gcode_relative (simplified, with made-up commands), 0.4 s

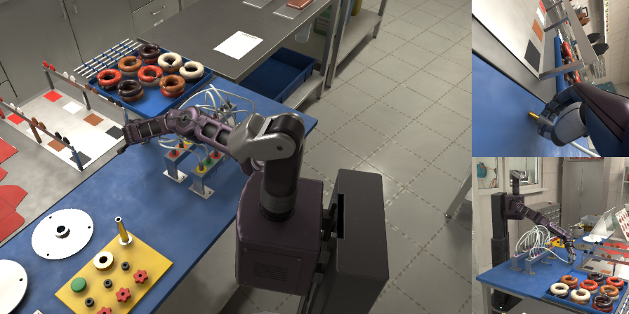R 562 -533 25, -24 -35 -90, 62 -78 13, 10, tips 13 26 104, 20 48 105, 6 49 105, -8 35 48, -18 34 44. Base. Camera 44 467 1077, 12 -67 -73, -98 -19 0

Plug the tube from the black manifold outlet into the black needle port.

G91 G1 X-0.7 Y0.0 Z27.4 A0.0 B0.0 C0.5 S0.0
